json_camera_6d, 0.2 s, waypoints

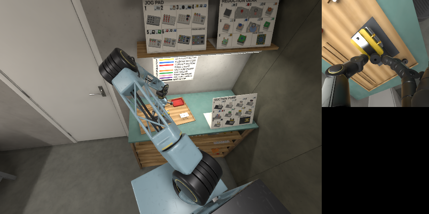R 4 35 1145, 0 66 75, -45 67 -59, 34, tips 0 -29 176, 30 124 157, 0 28 178, -30 121 160. Camera 1915, 0 -66 -75
{"arm": {"position": [0.004, 0.035, 1.145], "rotation": [0.893, 0.338, -0.298, -0.450, 0.670, -0.590], "gripper": 0.034, "thumb": [0.000, -0.029, 0.176], "index": [0.030, 0.124, 0.157], "middle": [0.000, 0.028, 0.178], "ring": [-0.030, 0.121, 0.160]}}

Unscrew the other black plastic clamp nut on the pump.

{"arm": {"position": [0.005, 0.035, 1.145], "rotation": [0.900, 0.327, -0.289, -0.436, 0.675, -0.594], "gripper": 0.024, "thumb": [0.000, -0.023, 0.176], "index": [0.030, 0.125, 0.157], "middle": [0.000, 0.023, 0.178], "ring": [-0.030, 0.125, 0.156]}}
